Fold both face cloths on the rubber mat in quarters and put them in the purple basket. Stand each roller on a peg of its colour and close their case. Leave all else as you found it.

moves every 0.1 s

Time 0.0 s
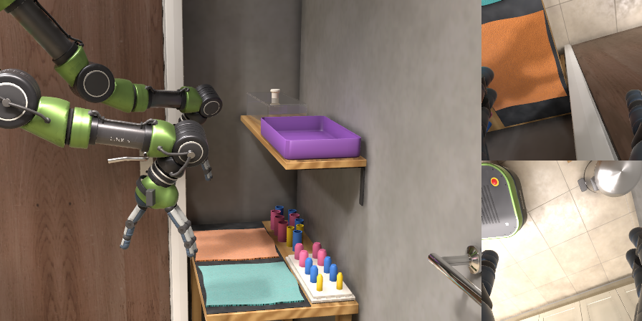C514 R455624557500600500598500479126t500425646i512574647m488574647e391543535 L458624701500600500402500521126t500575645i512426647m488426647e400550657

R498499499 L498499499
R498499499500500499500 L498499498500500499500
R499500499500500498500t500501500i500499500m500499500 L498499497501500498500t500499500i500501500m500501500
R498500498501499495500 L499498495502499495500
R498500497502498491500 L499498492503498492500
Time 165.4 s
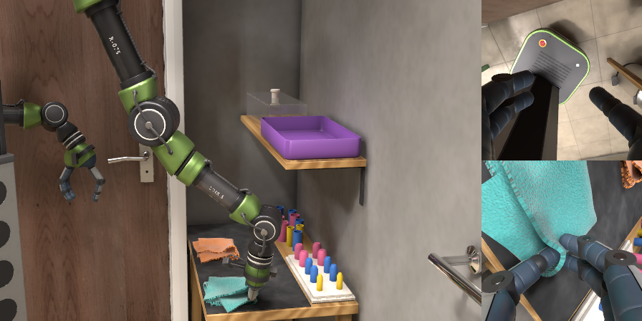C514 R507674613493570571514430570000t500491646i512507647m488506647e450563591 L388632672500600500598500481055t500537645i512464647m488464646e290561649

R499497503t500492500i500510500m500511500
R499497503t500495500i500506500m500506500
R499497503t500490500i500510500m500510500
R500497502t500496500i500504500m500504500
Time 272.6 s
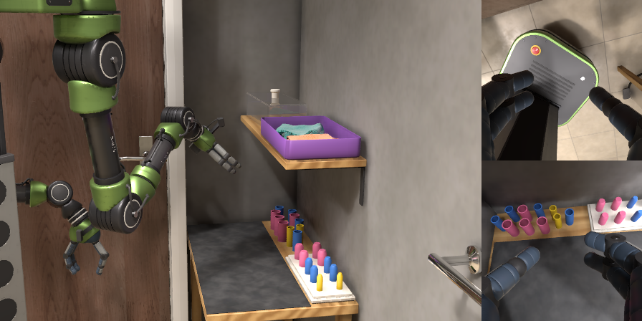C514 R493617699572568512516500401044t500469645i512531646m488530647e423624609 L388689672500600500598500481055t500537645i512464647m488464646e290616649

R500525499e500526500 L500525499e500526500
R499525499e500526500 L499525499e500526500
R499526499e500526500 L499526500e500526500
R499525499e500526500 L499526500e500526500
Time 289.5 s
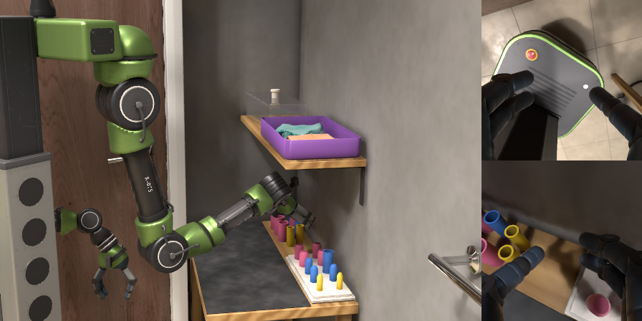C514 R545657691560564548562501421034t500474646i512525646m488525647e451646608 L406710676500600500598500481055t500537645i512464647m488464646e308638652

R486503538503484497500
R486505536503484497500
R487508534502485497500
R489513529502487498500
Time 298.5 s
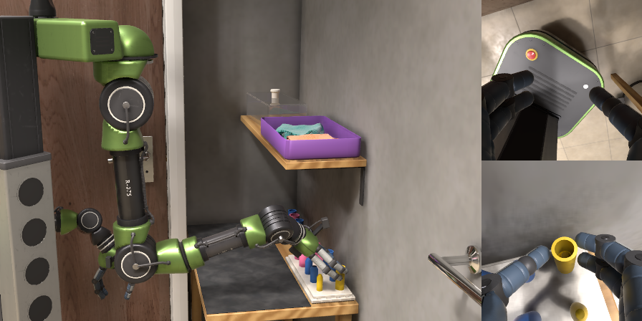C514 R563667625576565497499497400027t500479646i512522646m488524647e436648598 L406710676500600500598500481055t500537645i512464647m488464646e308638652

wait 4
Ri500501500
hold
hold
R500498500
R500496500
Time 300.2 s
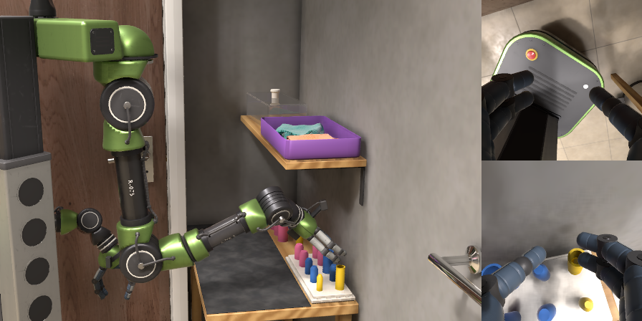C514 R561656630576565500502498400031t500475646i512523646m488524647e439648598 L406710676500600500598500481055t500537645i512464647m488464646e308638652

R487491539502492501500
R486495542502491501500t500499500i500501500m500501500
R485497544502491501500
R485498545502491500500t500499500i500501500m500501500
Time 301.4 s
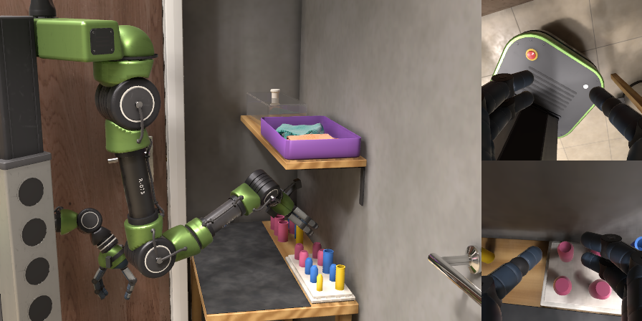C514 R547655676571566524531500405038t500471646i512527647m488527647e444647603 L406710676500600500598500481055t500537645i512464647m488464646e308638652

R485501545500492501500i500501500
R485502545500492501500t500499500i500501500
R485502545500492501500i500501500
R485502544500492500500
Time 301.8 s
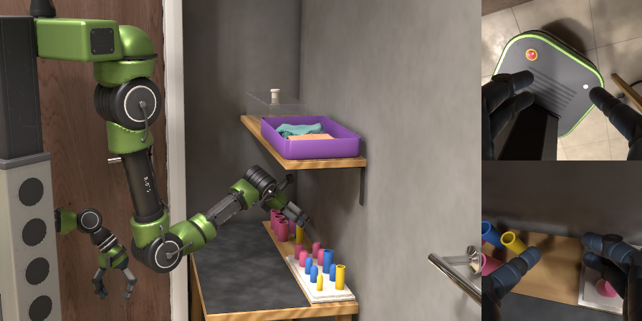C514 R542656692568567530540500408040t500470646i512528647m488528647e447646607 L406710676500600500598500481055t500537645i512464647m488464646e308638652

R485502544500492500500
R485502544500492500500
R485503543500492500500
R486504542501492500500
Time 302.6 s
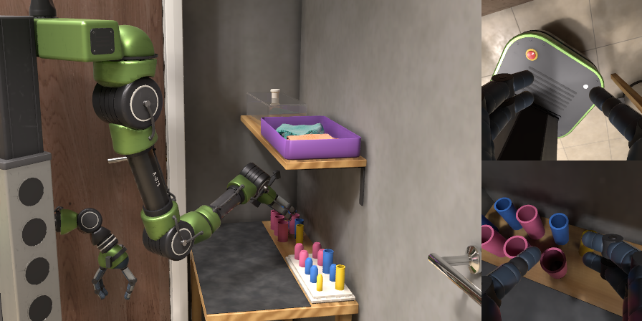C514 R534661720562567541555500416041t500470646i512528647m488528647e453643619 L406710676500600500598500481055t500537645i512464647m488464646e308638652

R494519514501497500500
R497521506
R499521501
R499519499
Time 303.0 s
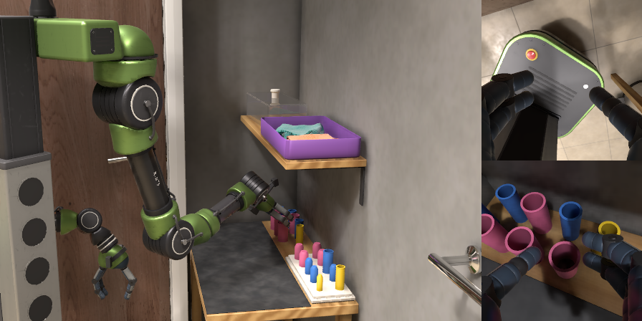C514 R533668723562567542556500417041t500470646i512528647m488528647e453643620 L406710676500600500598500481055t500537645i512464647m488464646e308638652

R500515499
R500512499
R500508499
R499505499
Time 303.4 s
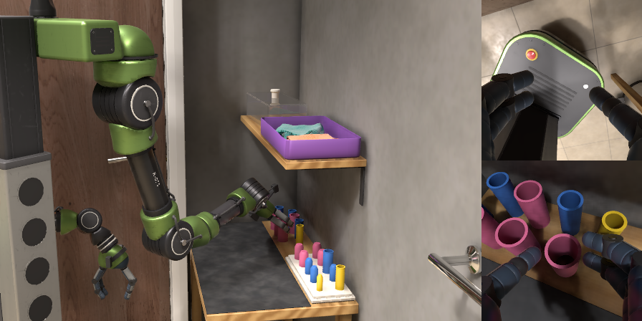C514 R533672723562567542556500417041t500470646i512528647m488528647e453643619 L406710676500600500598500481055t500537645i512464647m488464646e308638652

hold
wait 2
Rt500506500i500495500m500494500
hold
Rt500506500i500495500m500494500
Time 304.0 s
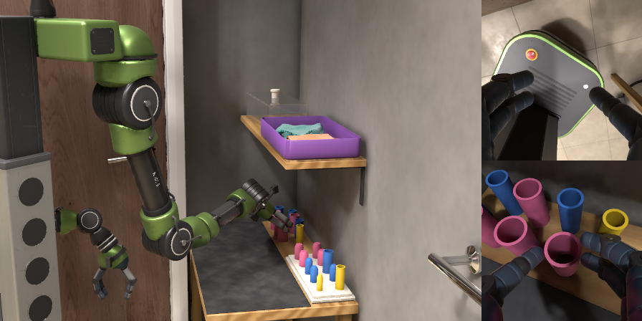C514 R533673723562567542556500417033t500474646i512525647m488525647e453643619 L406710676500600500598500481055t500537645i512464647m488464646e308638652

Rt500506500i500495500m500494500
Rt500501500i500495500m500498500
Ri500498500m500499499
Rt500505498i500498499m500495498
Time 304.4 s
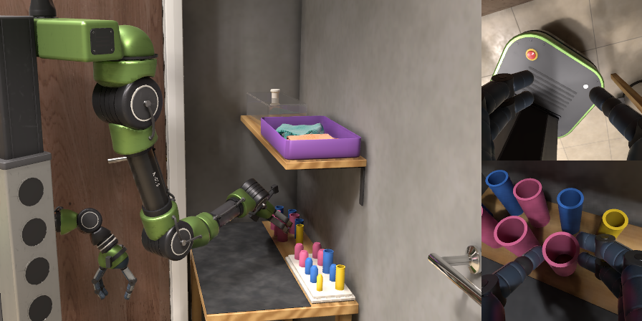C514 R533673723562567542556500417029t500475646i512522647m488523647e453643619 L406710676500600500598500481055t500537645i512464647m488464646e308638652

Rt500510497i500497499m500493498
Rt500512496i500494498m500492498
Rt500510497
Ri500493498m500491497
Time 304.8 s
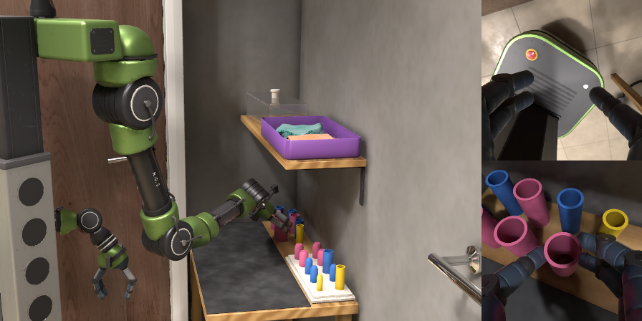C514 R533673723562567542556500417027t500478645i512522647m488523647e453643619 L406710676500600500598500481055t500537645i512464647m488464646e308638652

hold
hold
R500496499499500500500
R500492499
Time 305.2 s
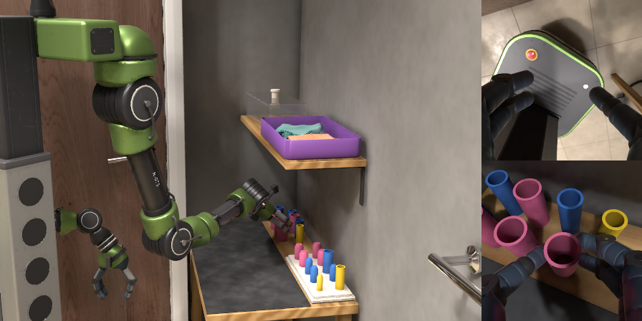C514 R533672722562567542556500417027t500478645i512522647m488523647e453643619 L406710676500600500598500481055t500537645i512464647m488464646e308638652

R500485499499500500500
R501479498498501500500
R503472494496504500500
R505467488494508500500
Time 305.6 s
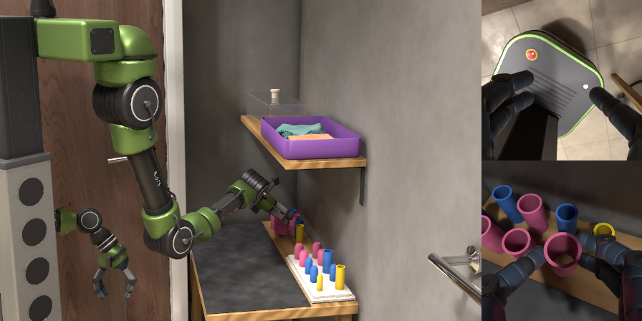C514 R534665721562568538555497416027t500478645i512522647m488523647e454643620 L406710676500600500598500481055t500537645i512464647m488464646e308638652

R507470479494514501500
R510474471496518501500
R511480466499520501500
R511484463500521500500
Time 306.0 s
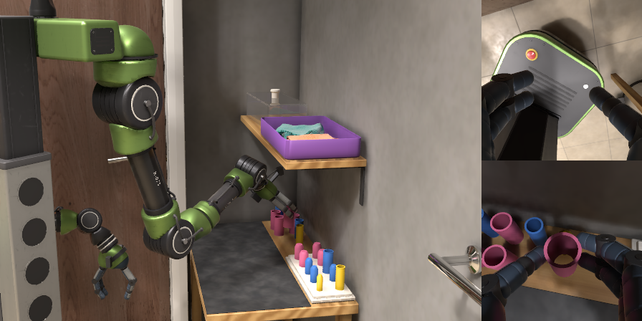C514 R537656712568570522537495407027t500478645i512522647m488523647e454643620 L406710676500600500598500481055t500537645i512464647m488464646e308638652

R511488462501521500500
R512490462502521499500
R512492462502521498500
R513495462502521498500
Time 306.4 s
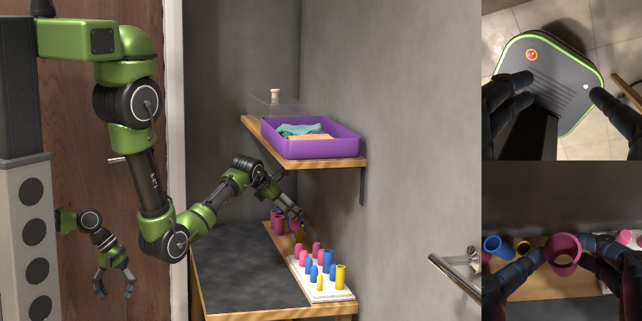C514 R542653698572569507513496401027t500478645i512522647m488523647e451644616 L406710676500600500598500481055t500537645i512464647m488464646e308638652

R514496462502521497500
R515498462501521497500
R516499463501521498500
R517499464500522499500
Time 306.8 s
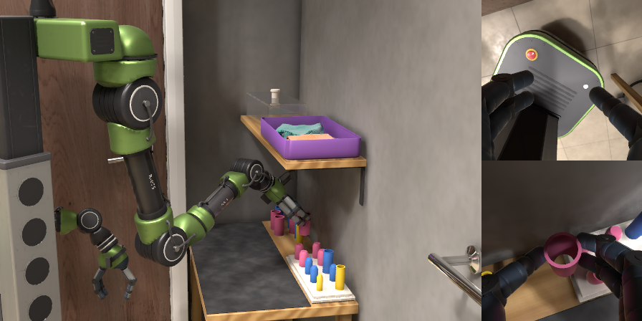C514 R547653685573568490488498401027t500478645i512522647m488523647e449645614 L406710676500600500598500481055t500537645i512464647m488464646e308638652

R518499464500522500500
R519499465499521500500
R518500466499520500500
R516500469499518500500
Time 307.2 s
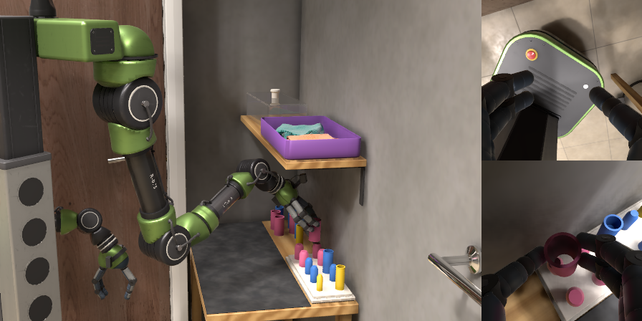C514 R553653673568568472464497407027t500478645i512522647m488523647e451645615 L406710676500600500598500481055t500537645i512464647m488464646e308638652

R513501473500516500500
R509501478500513500500
R506501484500509500500
R504500489500506499500
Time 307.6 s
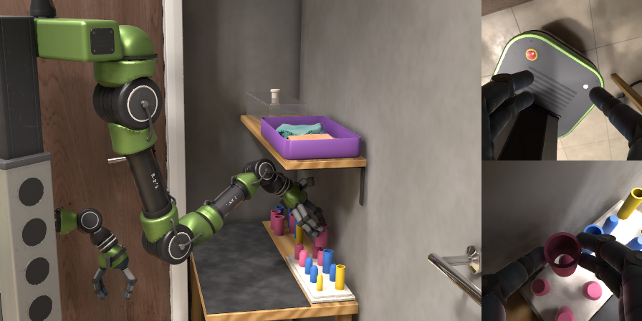C514 R556654665563568462451497413027t500478645i512522647m488523647e453644615 L406710676500600500598500481055t500537645i512464647m488464646e308638652

hold
hold
hold
hold
R499502499
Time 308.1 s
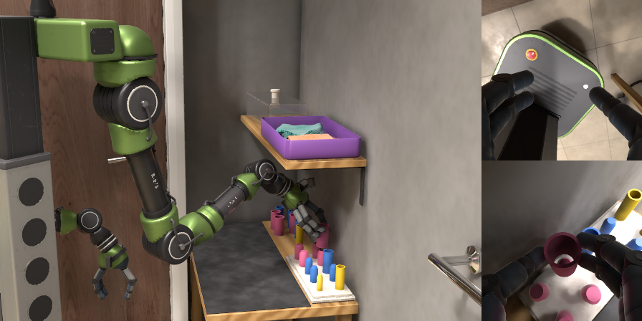C514 R557654664563567461449498414027t500478645i512522647m488523647e453644615 L406710676500600500598500481055t500537645i512464647m488464646e308638652

R500504499
R500509499
R500512499
R499515499
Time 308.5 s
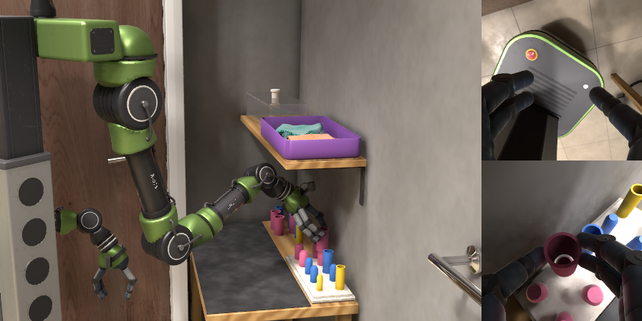C514 R557657664563567461449498414027t500478645i512522647m488523647e453644615 L406710676500600500598500481055t500537645i512464647m488464646e308638652

R499516499500500500500
R499518499
R499518499t500508498i500492497m500491498
R499516499
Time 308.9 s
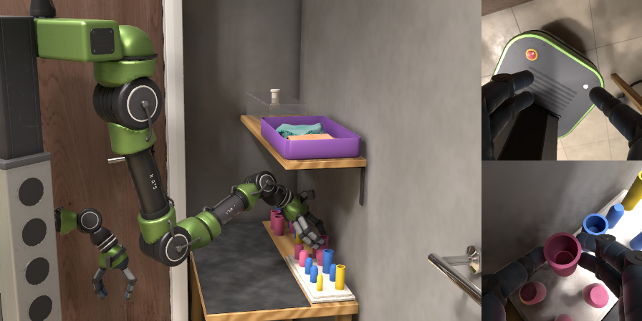C514 R557663664562568461449497414027t500478645i512522646m488522647e452645614 L406710676500600500598500481055t500537645i512464647m488464646e308638652

R500514499
R500510499
R500507500
R499503500
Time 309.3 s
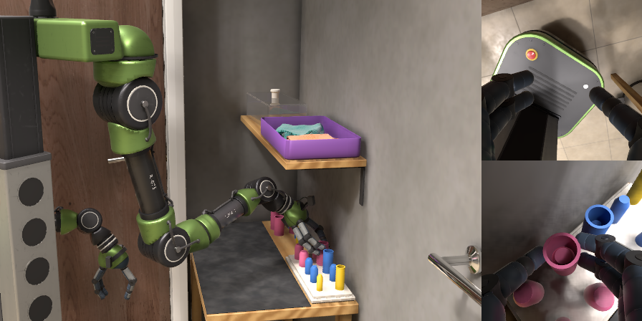C514 R557667664563568461449497414027t500478645i512521646m488522647e451645613 L406710676500600500598500481055t500537645i512464647m488464646e308638652

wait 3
Rt500507498i500495498m500494498
Rt500502500i500498500m500498500
Rt500499500i500501500m500501500
Rt500498500i500502500m500502500
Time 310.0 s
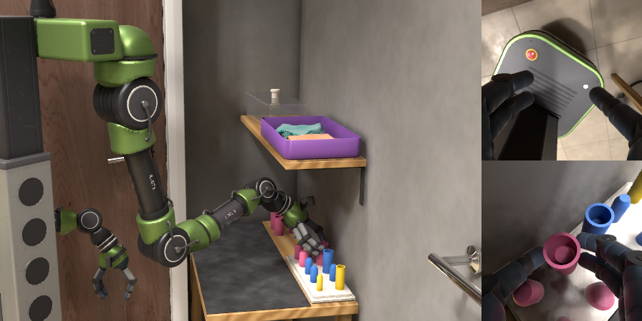C514 R557667664563568461449497414030t500476646i512523646m488523647e451645613 L406710676500600500598500481055t500537645i512464647m488464646e308638652

Rt500497500i500503500m500503500
Rt500496500i500504500m500504500
Ri500503500
hold
Ri500501500
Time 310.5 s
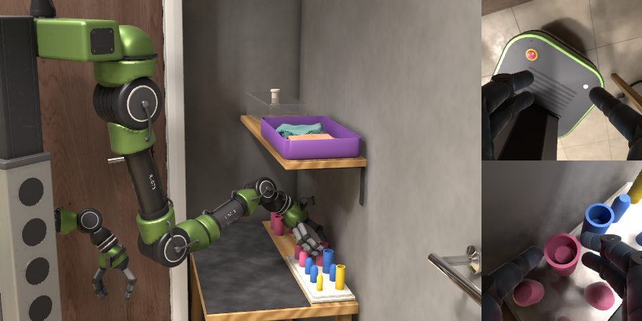C514 R557667664563568461449497414038t500472646i512527646m488527647e451645613 L406710676500600500598500481055t500537645i512464647m488464646e308638652

hold
Rm500500499
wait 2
R500498499
R500495499
R500491499
R499487499
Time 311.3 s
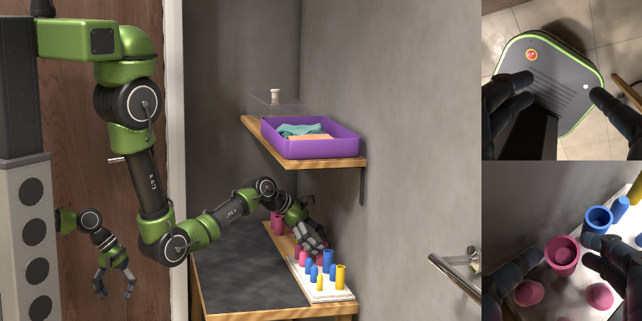C514 R557666664563568461449497414038t500472646i512527646m488527646e451645613 L406710676500600500598500481055t500537645i512464647m488464646e308638652

R499483500i500501500
R499479501
R497476505501497500500
R495476511501494500500
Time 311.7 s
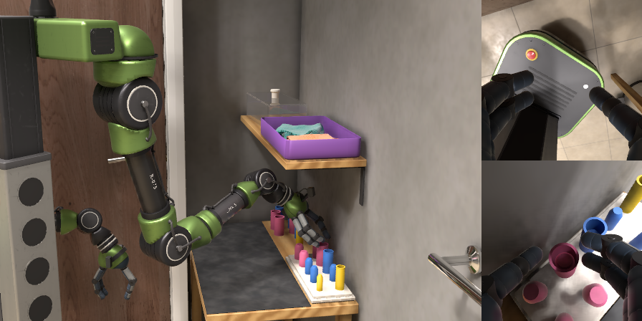C514 R557660665563568462450498414038t500472646i512527646m488527646e452645614 L406710676500600500598500481055t500537645i512464647m488464646e308638652

R490481521502489499500
R487486530502485499500
R485492537502482501500
R484495541502481503500
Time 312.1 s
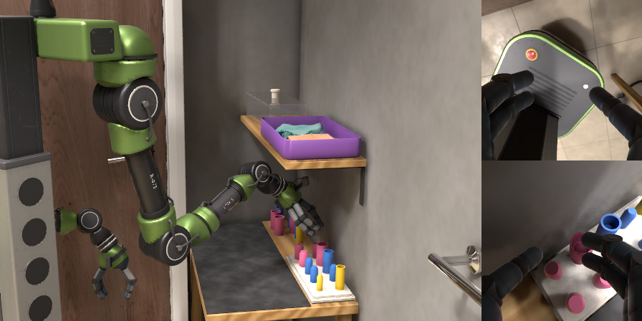C514 R553654674568568473464500407038t500472646i512528646m488527646e452645615 L406710676500600500598500481055t500537645i512464647m488464646e308638652

R483497543501480504500
R483499543501480504500
R483500543501480503500
R483501543501480503500
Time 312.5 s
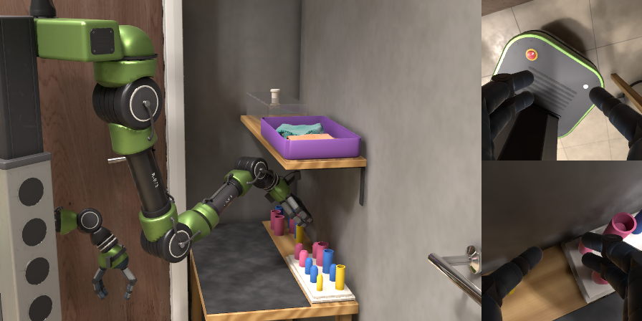C514 R548654690570571490486499401038t500472646i512528646m488527646e452644617 L406710676500600500598500481055t500537645i512464647m488464646e308638652

R483501543501479502500
R482502543501479502500
R483502542501479501500
R483503542501479500500
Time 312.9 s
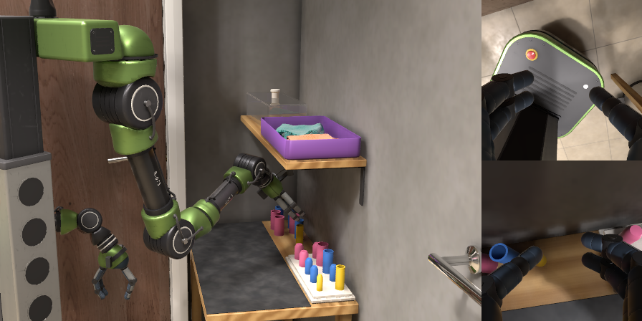C514 R542655705568573507511500401038t500472646i512528646m488527646e454643621 L406710676500600500598500481055t500537645i512464647m488464646e308638652

R483503543501479499500
R483503543501480498500
R484504542501481498500
R484505540501481498500
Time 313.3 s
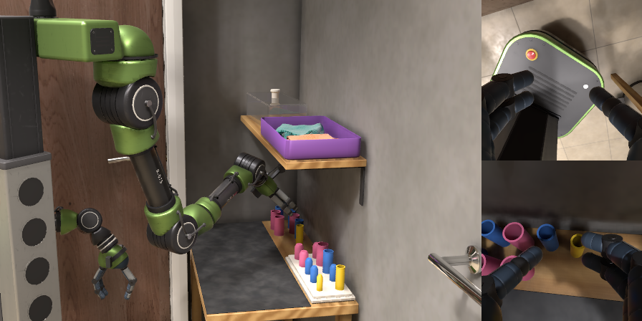C514 R537656720566571524534500406038t500472646i512528646m488527646e456641625 L406710676500600500598500481055t500537645i512464647m488464646e308638652

R486506537501482499500
R487509533501484500500
R489513528501487500500
R491517521500490501500
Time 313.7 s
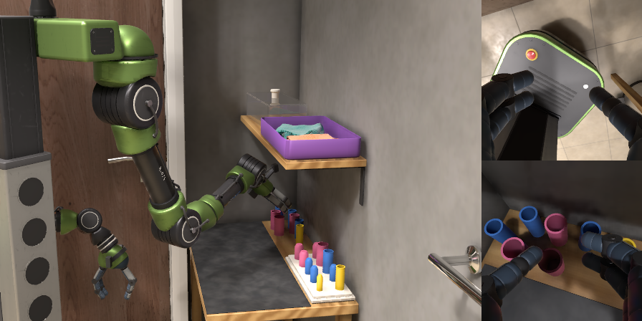C514 R532660733561570536551500414038t500472646i512528646m488527646e458639629 L406710676500600500598500481055t500537645i512464647m488464646e308638652

R495520512500493500500
R498521505
R499521500
R499519499
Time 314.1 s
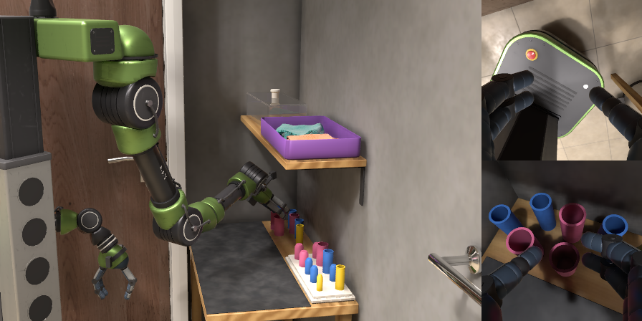C514 R531667737559571540556500417038t500472646i512528646m488527646e458639630 L406710676500600500598500481055t500537645i512464647m488464646e308638652

R499515499
R499512499
R500508500
R500505499
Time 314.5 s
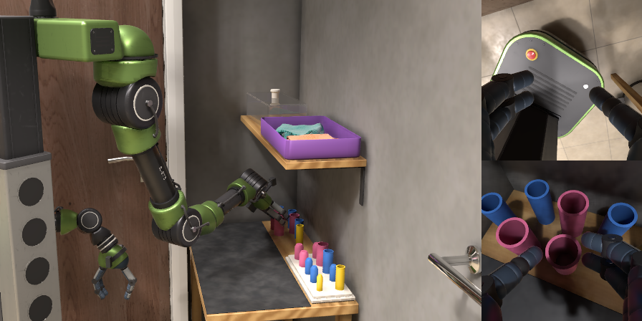C514 R531672736559571540557500418038t500472646i512528646m488527646e458639630 L406710676500600500598500481055t500537645i512464647m488464646e308638652

hold
hold
hold
Rt500506499i500496500m500496500
hold
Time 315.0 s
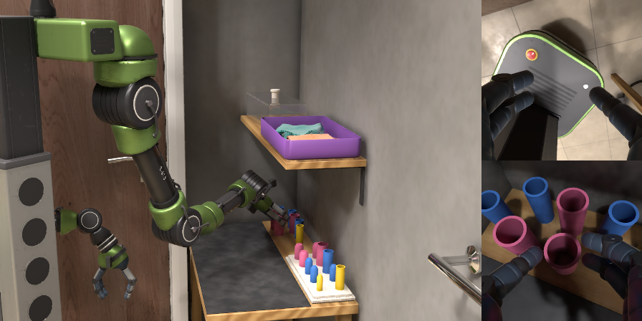C514 R531672736559571540557500418037t500473646i512527646m488527646e458639630 L406710676500600500598500481055t500537645i512464647m488464646e308638652

Rt500505500i500496500m500496500
Rt500504500i500496500m500496500
Rt500499500i500496500m500501500
Rt500501500i500501500m500500501
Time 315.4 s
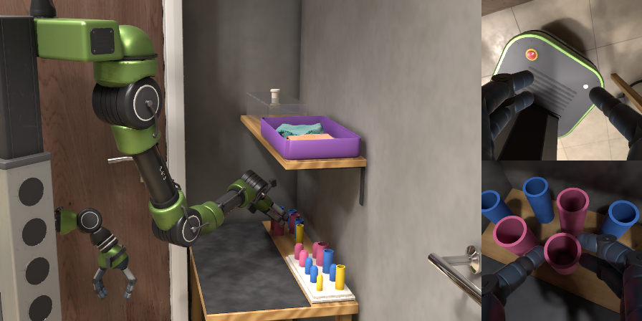C514 R531672736559571540557500418030t500476646i512523647m488524647e458639630 L406710676500600500598500481055t500537645i512464647m488464646e308638652

Rt500504499i500499500m500497500
Rt500508498i500496499m500494499
Rt500509497i500493498m500493498
hold
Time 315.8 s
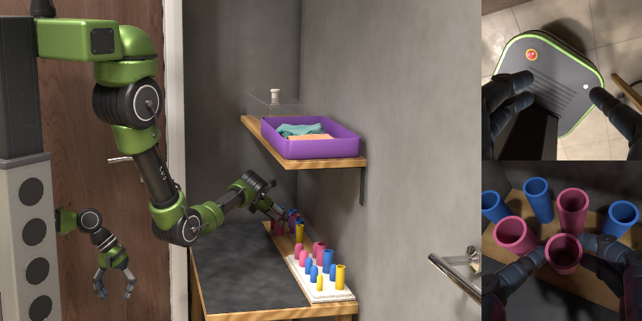C514 R531672736559571540557500418027t500479645i512523646m488524647e458639630 L406710676500600500598500481055t500537645i512464647m488464646e308638652

Rt500508498i500493498m500492498
hold
hold
R499496500
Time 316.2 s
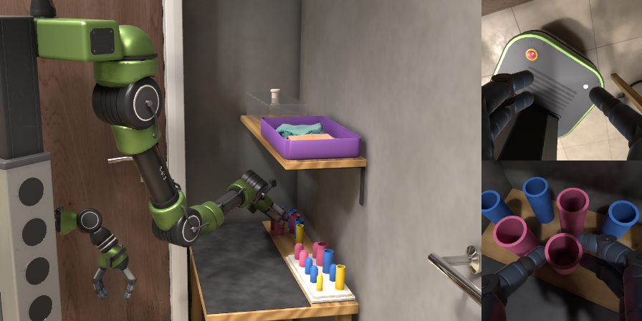C514 R531672736559571540557500418027t500479645i512523646m488524647e458639630 L406710676500600500598500481055t500537645i512464647m488464646e308638652

R500492500499500501500
R500484500498501501500
R501477499497502501500
R503471494494505501500
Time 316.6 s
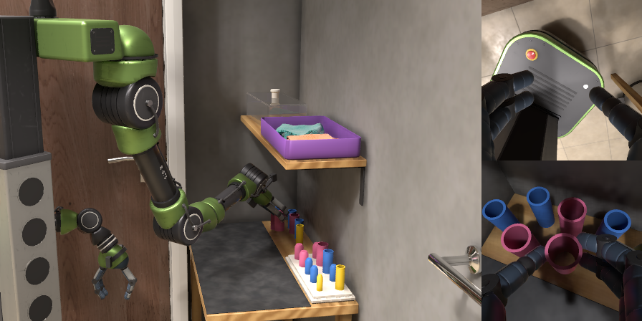C514 R531667736558572537555498417027t500479645i512523646m488524647e459638631 L406710676500600500598500481055t500537645i512464647m488464646e308638652

R507468487492510502500
R510471478492516503500
R511477471494520503500
R512483465497522502500
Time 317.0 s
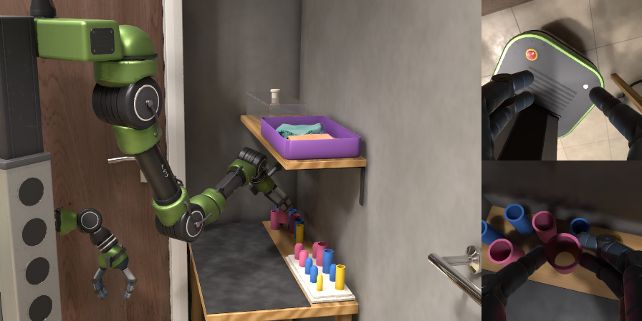C514 R535658729561577520540493409027t500479645i512523646m488524647e460637633 L406710676500600500598500481055t500537645i512464647m488464646e308638652

R512486463499522501500
R512489462500523500500
R512491462501523500500
R513492462501523499500
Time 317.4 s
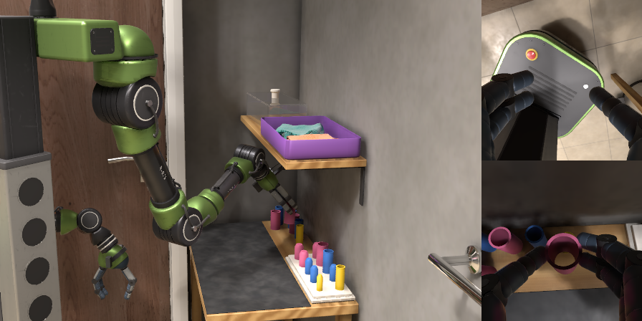C514 R539655715564577504514494401027t500479645i512523646m488524647e458639630 L406710676500600500598500481055t500537645i512464647m488464646e308638652

R513494461501522498500
R513495462502522497500
R513496462502522496500
R514497462502522495500
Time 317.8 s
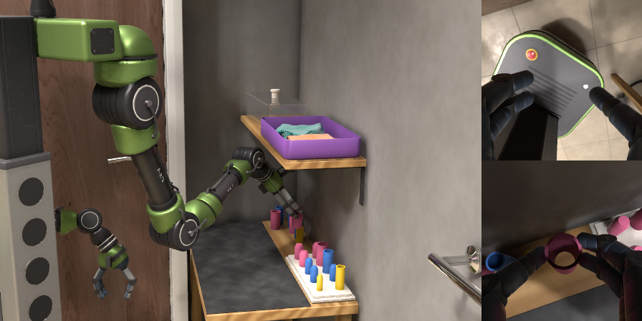C514 R544653702565575489488496401027t500479645i512523646m488524647e457640627 L406710676500600500598500481055t500537645i512464647m488464646e308638652

R515497462501522494500
R517499462501522495500
R518499463500522497500
R519500466500521499500
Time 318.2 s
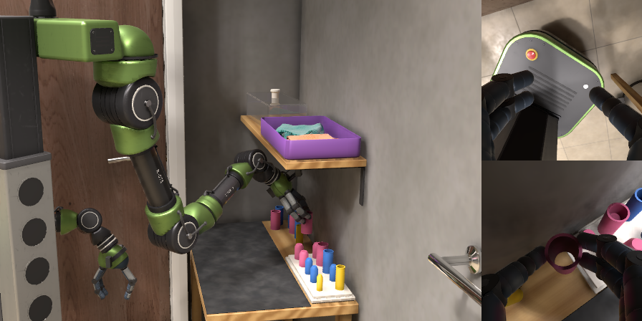C514 R549653689563572473463498407027t500479645i512523646m488524647e456641624 L406710676500600500598500481055t500537645i512464647m488464646e308638652

R518500469500520500500
R515501473500517500500
R511501478499514500500
R507501484499510500500
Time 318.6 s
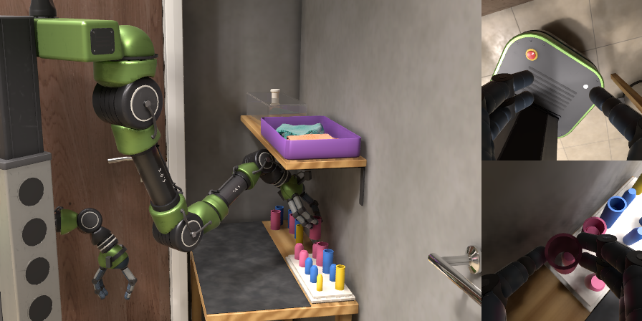C514 R554653680557573461445498416027t500479645i512523646m488524647e459640625 L406710676500600500598500481055t500537645i512464647m488464646e308638652

R504500489500506500500
R502500494500503500500
hold
hold
hold
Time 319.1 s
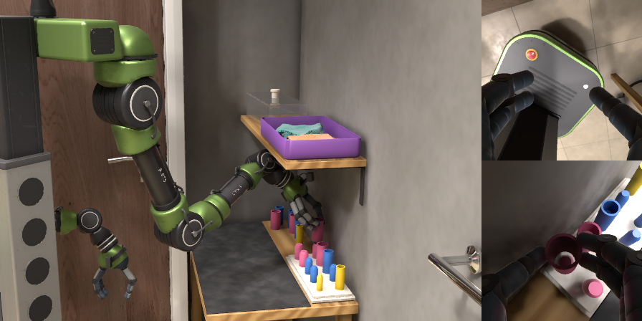C514 R555654678555573458442497419027t500479645i512523646m488524647e460640625 L406710676500600500598500481055t500537645i512464647m488464646e308638652

R499501499
R499504499501500500500
R499508498
R499512498502500500500
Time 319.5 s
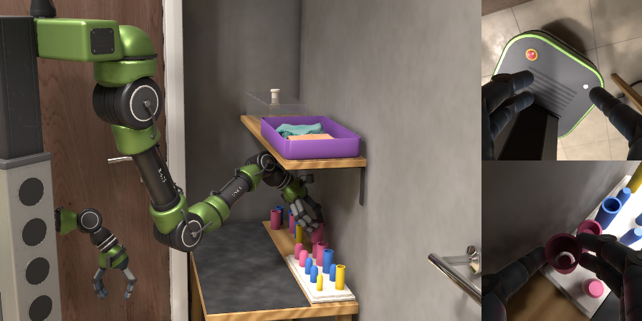C514 R555656677555573459442498419027t500479645i512523646m488524647e459640625 L406710676500600500598500481055t500537645i512464647m488464646e308638652

R499515499
R499517499
R499517499
R500517499
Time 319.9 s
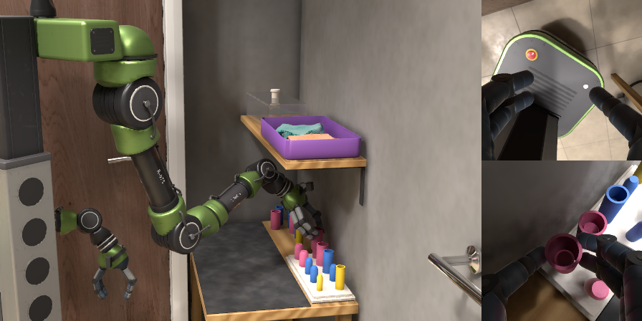C514 R555661677555573460442499419027t500479645i512523646m488524647e458641623 L406710676500600500598500481055t500537645i512464647m488464646e308638652

R500516499
R500514500
R499510500
R499506500
